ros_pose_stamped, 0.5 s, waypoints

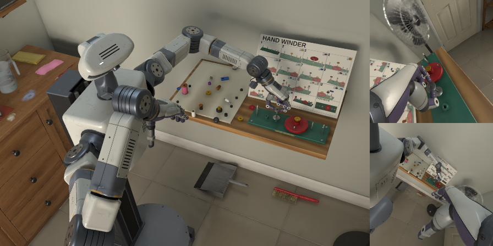R 299 -118 458, -1 0 -100, 18 98 0, 96, tips 15 -12 123, 21 106 124, 4 106 125, -13 107 122, -28 104 102. L 538 461 74, 3 -9 -100, -99 10 -4, 13, tips 17 -26 106, 17 -65 108, 6 -44 67, -10 -42 60, -22 -41 54. Base. Camera 680 -744 1186, -32 64 -70, 93 36 -9
right_pose: {position: {x: 0.2991, y: -0.1179, z: 0.4578}, orientation: {x: -0.093, y: -0.996, z: 0.001, w: 0.003}}
right_gripper: {position: 0.0960}
right_thumb: {thumb_x: 0.0150, thumb_y: -0.0120, thumb_z: 0.1231}
right_index: {index_x: 0.0211, index_y: 0.1056, index_z: 0.1242}
right_middle: {middle_x: 0.0040, middle_y: 0.1063, middle_z: 0.1253}
right_ring: {ring_x: -0.0125, ring_y: 0.1067, ring_z: 0.1216}
right_little: {little_x: -0.0281, little_y: 0.1044, little_z: 0.1022}
left_pose: {position: {x: 0.5385, y: 0.4605, z: 0.0741}, orientation: {x: 0.669, y: -0.742, z: 0.045, w: 0.018}}
left_gripper: {position: 0.0135}
left_thumb: {thumb_x: 0.0169, thumb_y: -0.0262, thumb_z: 0.1063}
left_index: {index_x: 0.0175, index_y: -0.0649, index_z: 0.1077}
left_middle: {middle_x: 0.0063, middle_y: -0.0444, middle_z: 0.0672}
left_ring: {ring_x: -0.0097, ring_y: -0.0418, ring_z: 0.0596}
left_little: {little_x: -0.0217, little_y: -0.0407, little_z: 0.0541}
base: {forward: 0.0000, left: 0.0000, turn_left: 0.000}

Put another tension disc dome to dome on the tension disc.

left_pose: {position: {x: 0.5391, y: 0.4601, z: 0.0662}, orientation: {x: 0.669, y: -0.742, z: 0.044, w: 0.018}}
left_gripper: {position: 0.0112}
left_thumb: {thumb_x: 0.0166, thumb_y: -0.0271, thumb_z: 0.1055}
left_index: {index_x: 0.0183, index_y: -0.0625, index_z: 0.1063}
left_middle: {middle_x: 0.0063, middle_y: -0.0444, middle_z: 0.0673}
left_ring: {ring_x: -0.0098, ring_y: -0.0421, ring_z: 0.0591}
left_little: {little_x: -0.0215, little_y: -0.0407, little_z: 0.0542}
base: {forward: 0.0000, left: -0.0001, turn_left: 0.000}
